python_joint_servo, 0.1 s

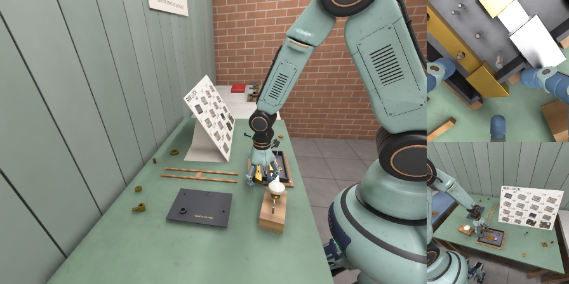R joints 20 18 134 -3 21 -128, 297 -135 31, -2 -6 -100, -35 93 -5, 73, tips 0 -56 146, 30 17 144, -38 22 146. Torso joints 274. Base. Camera 336 460 524, 20 -85 -49, -98 -19 -6
arm.servo_j([0.355, 0.311, 2.340, -0.044, 0.364, -2.242])
arm.gripper.move(0.073)
arm.move_thumb(0.000, -0.056, 0.146)
arm.move_index(0.030, 0.017, 0.144)
arm.move_middle(-0.038, 0.022, 0.146)
torso.move(0.274)
base.move(0.000, 0.000, 0.000)

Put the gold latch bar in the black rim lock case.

arm.servo_j([0.357, 0.318, 2.355, -0.044, 0.318, -2.283])
arm.gripper.move(0.125)
arm.move_thumb(0.000, -0.081, 0.142)
arm.move_index(0.073, 0.048, 0.139)
